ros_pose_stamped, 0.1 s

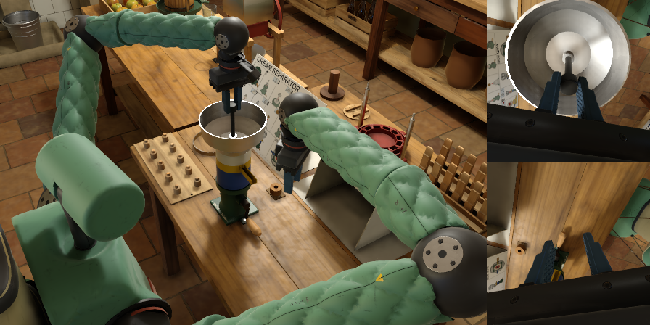R 557 -15 323, 0 0 -100, -87 -49 0, 40. L 555 256 396, 0 0 -100, -100 6 0, 22. Base. Camera -12 -659 1112, 42 64 -65, 84 -55 0
right_pose: {position: {x: 0.5572, y: -0.0146, z: 0.3231}, orientation: {x: -0.863, y: 0.504, z: 0.000, w: 0.001}}
right_gripper: {position: 0.0398}
left_pose: {position: {x: 0.5546, y: 0.2563, z: 0.3959}, orientation: {x: 0.687, y: -0.727, z: 0.000, w: 0.000}}
left_gripper: {position: 0.0222}
base: {forward: 0.0000, left: 0.0000, turn_left: 0.000}

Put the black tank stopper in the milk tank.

right_pose: {position: {x: 0.5573, y: -0.0144, z: 0.3230}, orientation: {x: -0.864, y: 0.504, z: 0.000, w: 0.001}}
left_pose: {position: {x: 0.5547, y: 0.2559, z: 0.3903}, orientation: {x: 0.687, y: -0.727, z: -0.001, w: 0.000}}
left_gripper: {position: 0.0001}
base: {forward: 0.0000, left: 0.0001, turn_left: 0.000}
